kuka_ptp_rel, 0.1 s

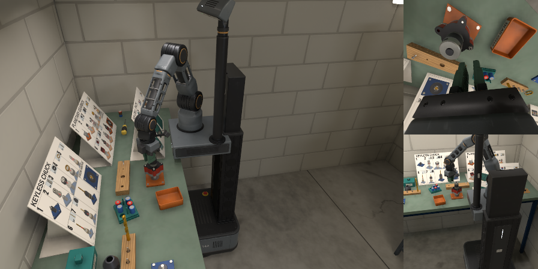R joints -53 20 117 0 43 13, 297 320 168, 0 0 -100, -65 76 0, 14. Torso joints 583. Base. Camera 253 1312 915, -16 -83 -54, -98 19 1

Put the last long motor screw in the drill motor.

PTP_REL {A1 2.36, A2 0.44, A3 -0.63, A4 0.02, A5 0.11, A6 1.66}
GRIP(22.0)
